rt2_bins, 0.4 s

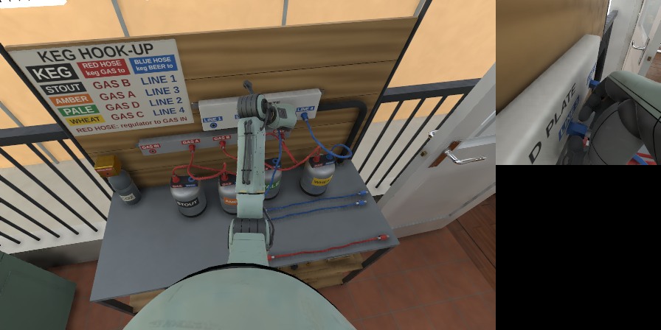R 781 -168 363, 51 7 -86, 14 -99 0, 14, tips 22 33 129, 23 80 130, 8 52 89, -13 49 79. Base. Camera 106 -7 953, 63 -5 -78, -9 -100 0

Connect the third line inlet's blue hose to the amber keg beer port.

0 104 126 164 128 128 130 224 128 128 128 128 128 128 128 128 128 128 128 129 128 128 128
